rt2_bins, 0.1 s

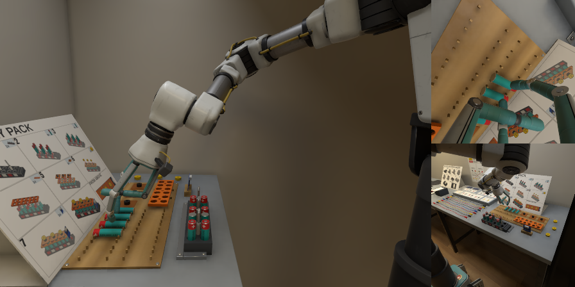R 582 -215 63, 42 1 -91, 90 11 42, 49, tips 0 53 154, 17 10 200, -17 10 200. Base. Camera 405 304 351, -8 -98 -21, -100 7 5

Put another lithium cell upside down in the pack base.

0 128 128 127 128 127 127 184 128 128 128 128 128 128 128 128 128 128 128 128
